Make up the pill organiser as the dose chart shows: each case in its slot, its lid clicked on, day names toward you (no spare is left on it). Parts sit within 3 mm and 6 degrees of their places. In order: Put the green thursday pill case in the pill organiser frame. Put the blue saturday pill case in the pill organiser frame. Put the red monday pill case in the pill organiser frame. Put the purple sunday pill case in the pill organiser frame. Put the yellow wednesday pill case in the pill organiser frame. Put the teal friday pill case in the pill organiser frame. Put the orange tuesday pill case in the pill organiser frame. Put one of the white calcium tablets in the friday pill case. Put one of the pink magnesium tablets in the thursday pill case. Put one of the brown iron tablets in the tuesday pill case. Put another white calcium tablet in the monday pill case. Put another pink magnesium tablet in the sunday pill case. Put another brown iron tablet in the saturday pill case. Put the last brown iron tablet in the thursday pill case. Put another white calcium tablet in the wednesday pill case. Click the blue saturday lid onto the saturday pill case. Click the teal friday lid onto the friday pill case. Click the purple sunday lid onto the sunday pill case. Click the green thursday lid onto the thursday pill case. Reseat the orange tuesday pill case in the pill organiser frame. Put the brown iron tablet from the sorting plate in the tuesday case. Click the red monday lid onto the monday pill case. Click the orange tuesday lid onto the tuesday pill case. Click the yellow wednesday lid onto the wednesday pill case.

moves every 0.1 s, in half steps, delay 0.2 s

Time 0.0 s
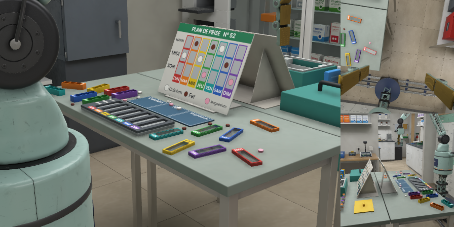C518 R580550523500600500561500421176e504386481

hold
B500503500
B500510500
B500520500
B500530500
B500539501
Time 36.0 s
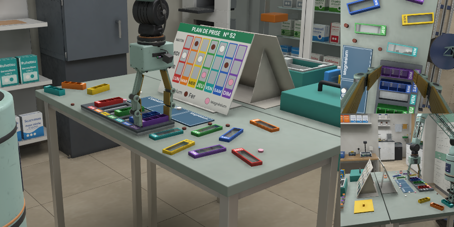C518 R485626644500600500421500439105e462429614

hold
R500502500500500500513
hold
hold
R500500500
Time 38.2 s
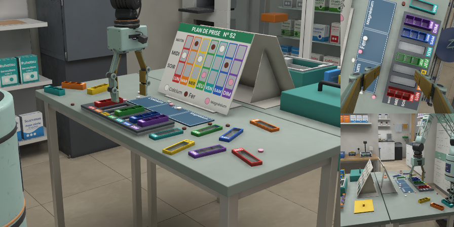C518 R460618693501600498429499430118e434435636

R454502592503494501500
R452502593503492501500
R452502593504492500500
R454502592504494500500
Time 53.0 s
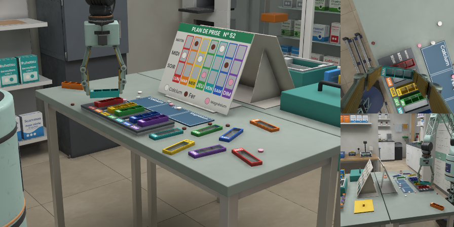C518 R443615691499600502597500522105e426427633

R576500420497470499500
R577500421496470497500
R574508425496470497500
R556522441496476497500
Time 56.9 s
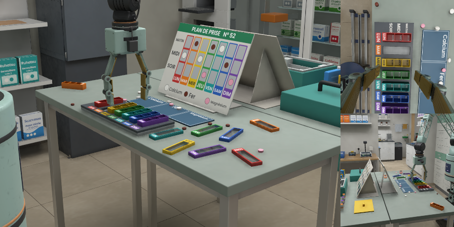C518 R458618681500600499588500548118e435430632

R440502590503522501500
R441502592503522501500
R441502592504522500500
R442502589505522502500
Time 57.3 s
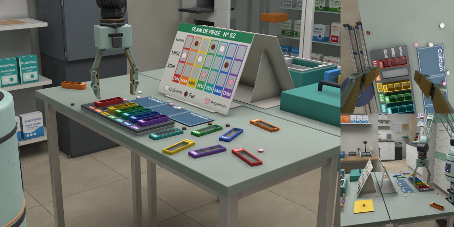C518 R446618701501600498595500531118e424437641

R442502589505522502500
R442500589503522501500
R443502591503522501500
R443502591504522500500
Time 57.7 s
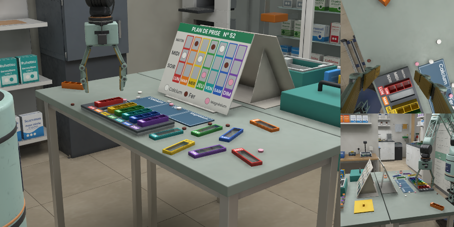C518 R433618720500600498599500514118e414445648

R443502591504522500500
R442502589505522502500
R443504591505522502500
R443502591504522500500
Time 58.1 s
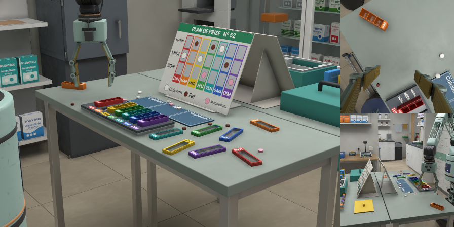C518 R420618740501600498600499497118e405456656

R441502592504522500500
R443504591504522500500
R443504591505522502500
R448504584505520502500
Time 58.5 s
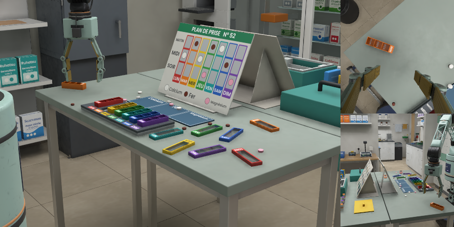C518 R407618759500600498598499479118e397471664

R456504569504516500500
R469502549504512500500
R482502531
R493502517505502502500
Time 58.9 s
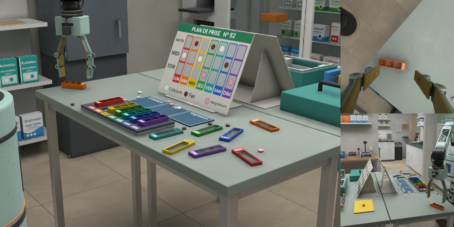C518 R396618775500600498594499466118e391487670

R497502508
hold
hold
hold
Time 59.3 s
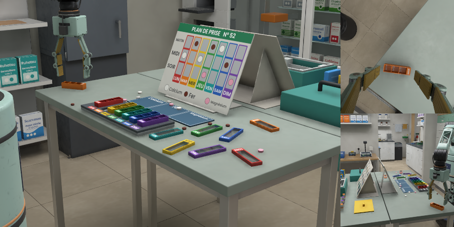C518 R394619779500600499593500464118e390489670

R500516500
R500534500
R500546500
R500542500
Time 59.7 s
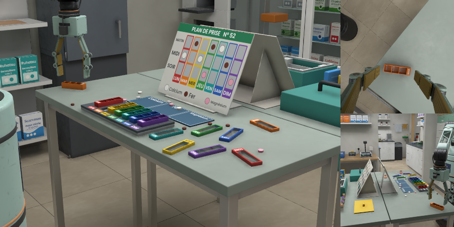C518 R394621779500600500593500464118e390491671

R500528500
R499514503
hold
R500500500
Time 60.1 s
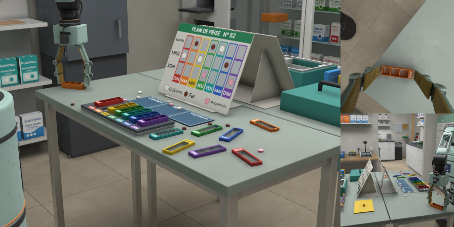C518 R394629779500600500593500464118e391495672

hold
R500498500500500500478
hold
hold
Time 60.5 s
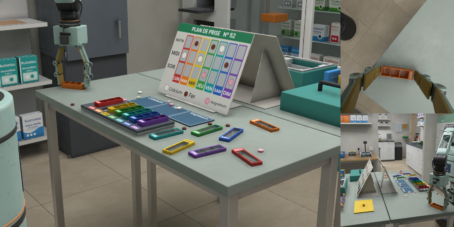C518 R394629779500600500593500464118e391495672

hold
hold
hold
hold
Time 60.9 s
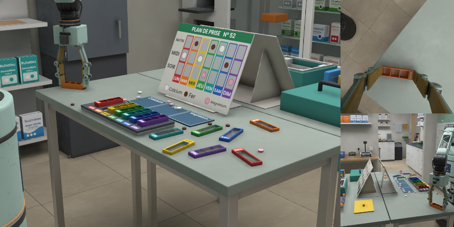C518 R394628779500600500593500464105e390495672

hold
R500478500
R503452496500504500500
R514432475500520500500
R530436452500538500500
R543458429498550501500
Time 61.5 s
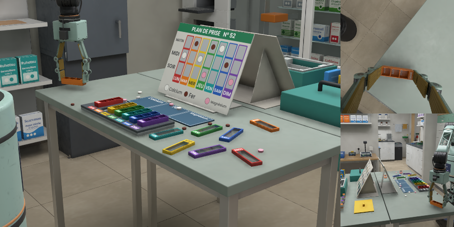C518 R395620777500600501591500458105e391486669

R551482414496556502500
R556500410496558500500
R556498407494556501500
R556498410494556501500
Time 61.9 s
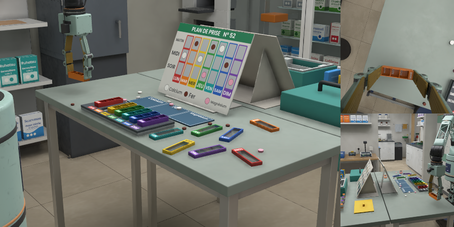C518 R406615760500600502566502425105e398463661

R556500410494558501500
R555500408496558500500
R556500407496558500500
R556498410496558500500
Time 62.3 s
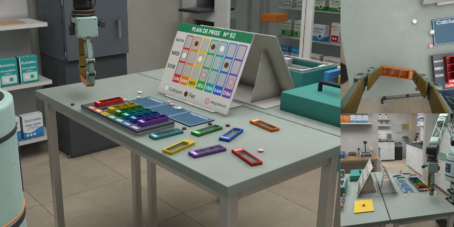C518 R418615740500600502528502404105e406449653

R556500412494558501500
R556500410494556501500
R556500410496556500500
R556500410496556500500
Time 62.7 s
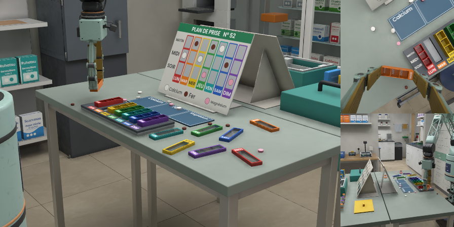C518 R430615720499600502483502401105e414439645

R556500412496558500500
R556504410496558500500
R551506414496556500500
R539520436495546498500
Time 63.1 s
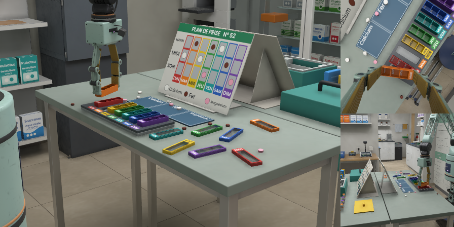C518 R443615701499600502443501418105e424432637

R525536461495534498500
R512534483496522497500
R504522494499512498500
hold
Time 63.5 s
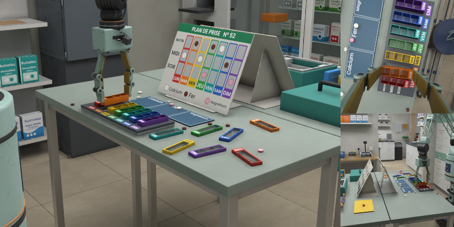C518 R449621691499600500422500437105e429433636

hold
hold
R500500500
R501504502
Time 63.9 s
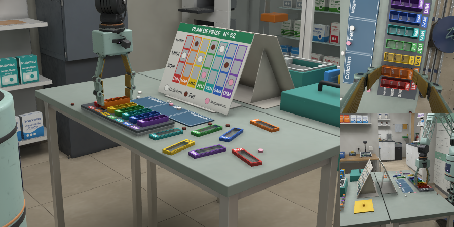C518 R449621690500600500421500439105e429434636

R501504502
R500506500
R500508500
R500510500
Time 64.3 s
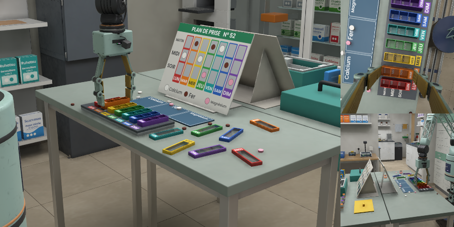C518 R449622691500600500421500439105e430434637

R500510500
R500510500
R500508500
hold
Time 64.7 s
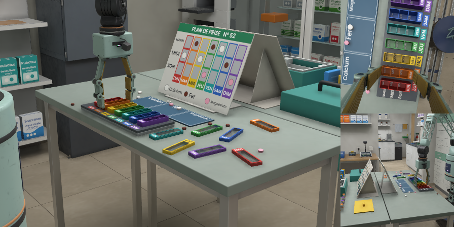C518 R449624691500600500421500439105e430436638

hold
R500502500500500500513
hold
hold
hold
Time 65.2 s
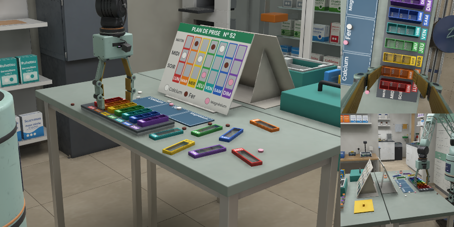C518 R449625691500600500421500439113e430436638

R500496500
R503476501
R514456502500500500460
R552456501500500500460
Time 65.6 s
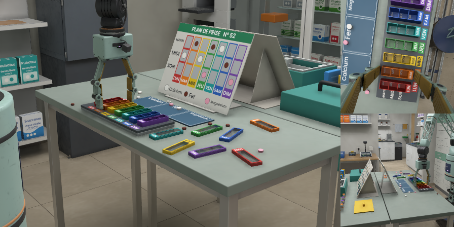C518 R449624691500600500421500439118e430435637

R590472502498500501460
R611492503
R614500504500502500460
R612500505501500497460
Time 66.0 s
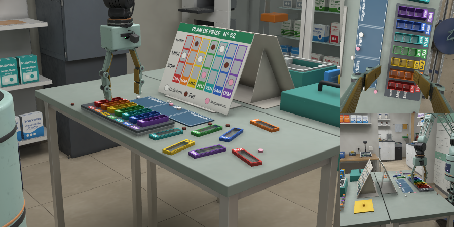C518 R463616691499600500421499438100e439433632

R612500505501500497460
R612502505501500497468
R609502504
R593504503
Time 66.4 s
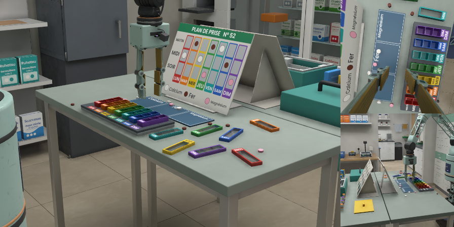C518 R487616692498600499421498439042e454440630

R572510502
R546514502
R521514501
R505510502
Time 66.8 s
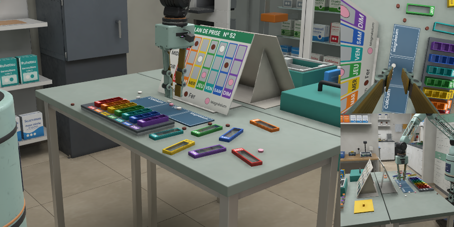C518 R505618693498600500421498439032e463446628

hold
hold
hold
R499516498
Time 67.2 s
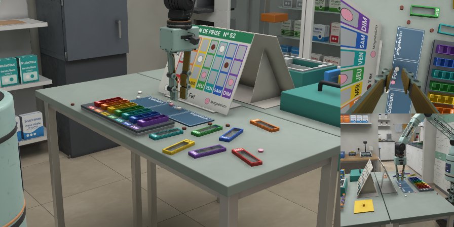C518 R507619693499600500421499439032e463446628

R499532498
R500542500
R500540500
R500526500
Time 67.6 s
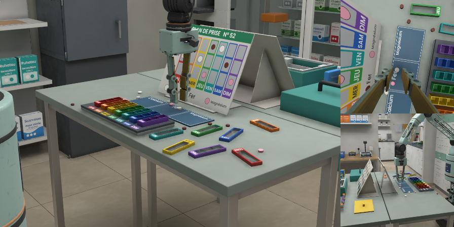C518 R507624693500600500421500439032e465450630

R501512502
hold
hold
hold
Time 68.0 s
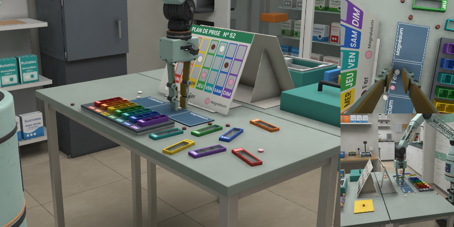C518 R507629693500600500421500439032e465453631

R499500498500500500485
hold
R500500500
hold
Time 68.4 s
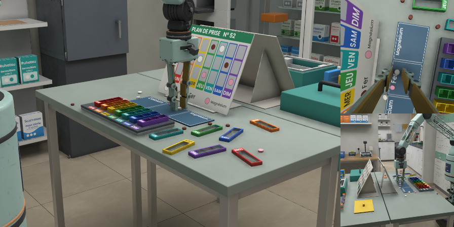C518 R507629693500600500421500439025e465453631

R500500500500500500497
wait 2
R500476500500500500496
R494450496500500500509
R470438475500500500490
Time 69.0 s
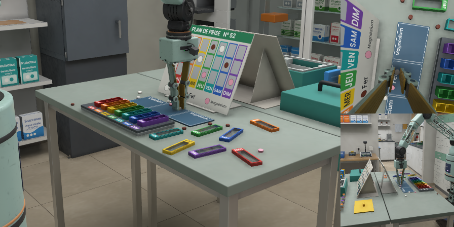C518 R507628693500600500421500439017e465451631

R446448453500500500509
R427468438
R419486431496500502490
R419502431495500503509
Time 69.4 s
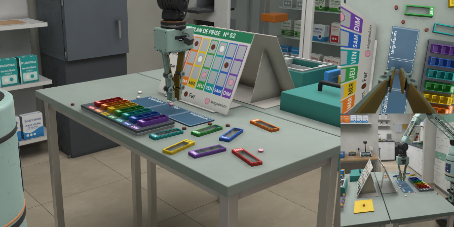C518 R499617686501600502421502439017e458436624

R422506434
R438516448
R461526466
R481526485
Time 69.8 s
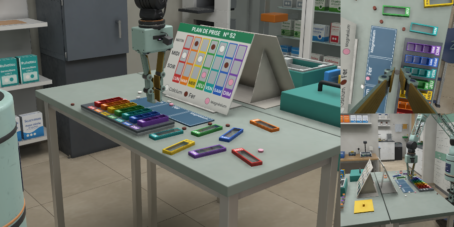C518 R482617672502600502421502439017e451428622

R496516496
hold
hold
hold
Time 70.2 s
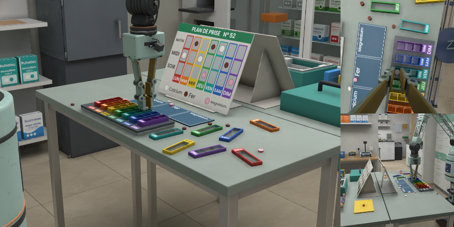C518 R478621668500600500421500439017e451431624

R498500501500500500510
hold
R500500500
hold
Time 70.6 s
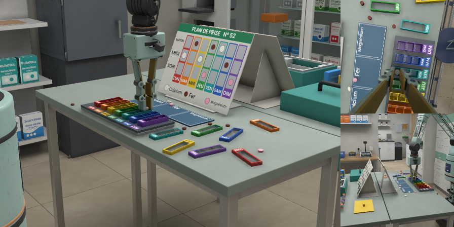C518 R478621669500600500421500439025e451431624

R501498502
R505486511
R514474524
R529476550
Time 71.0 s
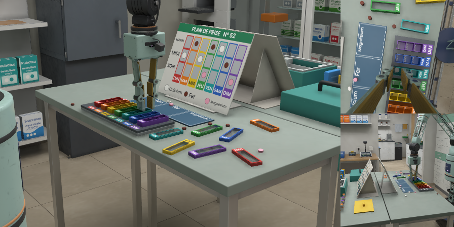C518 R478620669500600500421500439028e451430623

R544488574500500500503
R552500586
R552502586
R552502586
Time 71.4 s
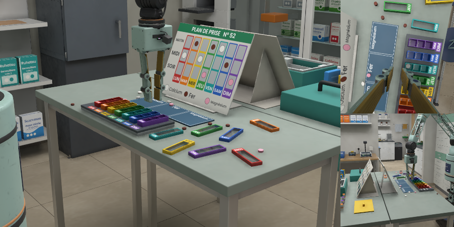C518 R487616683499600499421499439031e453435626

R550502582
R543506573
R533512557
R520516535
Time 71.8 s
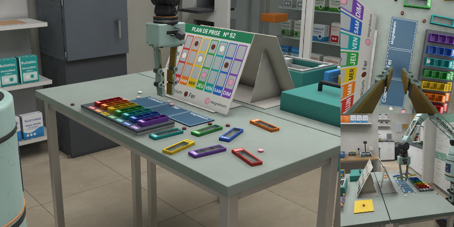C518 R497617701499600498421498439031e456446633

R510514515
R502508504
hold
R500500500
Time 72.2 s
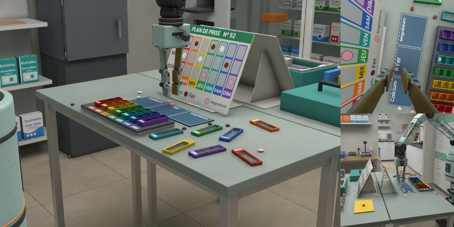C518 R500619706499600499421499439031e458451635

hold
hold
hold
R500516500
R501534502
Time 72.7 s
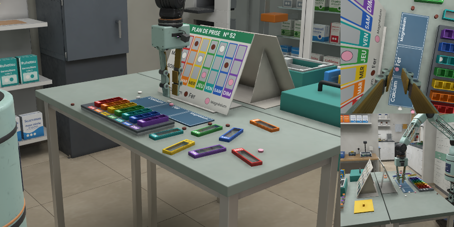C518 R500619705500600500421500439030e457450635

R501544502
R500538500
R499526498
R500512500
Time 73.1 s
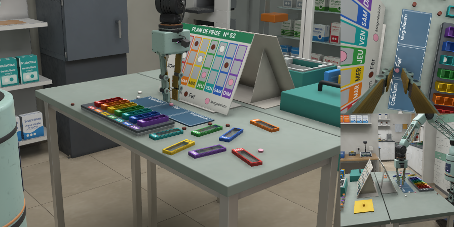C518 R500626706500600499421499439031e459456637

R500502500
R500500500502500499484
hold
hold
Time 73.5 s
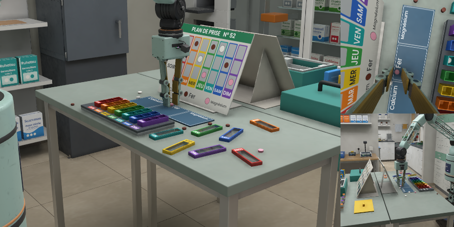C518 R500629706500600500421500439031e459457638

hold
hold
hold
R500478500
R496454496
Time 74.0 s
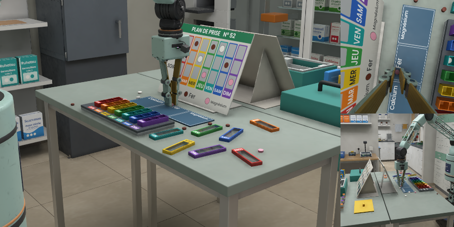C518 R500629706500600500421500439015e459456638

R477440480
R455446460
R437466444498500501500
R428486435
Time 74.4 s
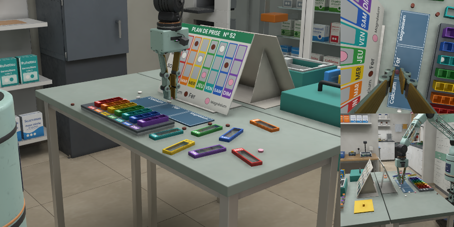C518 R497619703501600501421501439015e455445633

R426500432
R425500430
R423498431
R424502433
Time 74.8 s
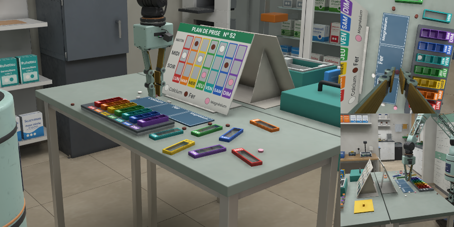C518 R481616689501600502421502439015e447433628

R427504434
R434506439
R447516453
R467526470
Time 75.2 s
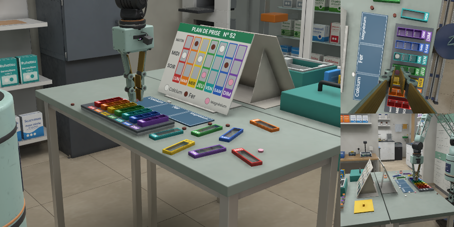C518 R465617674501600502421502439015e440426626

R484524486
R496514496
hold
hold
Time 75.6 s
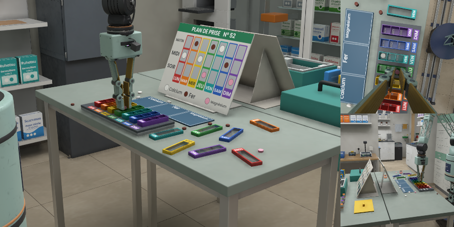C518 R459621668501600501421501439015e439427627

hold
R500500500500500500509
hold
hold
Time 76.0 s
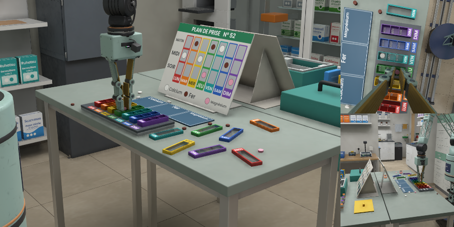C518 R459621668500600500421500439015e439428627

hold
hold
hold
R498498501
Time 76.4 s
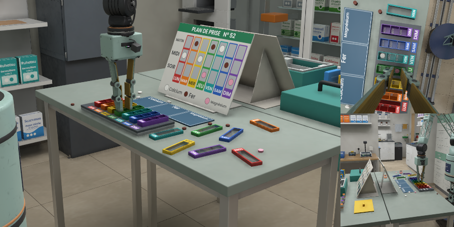C518 R459621668500600500421500439025e439428627

R488486508
R475472521500500500503
R450476543
R429488560
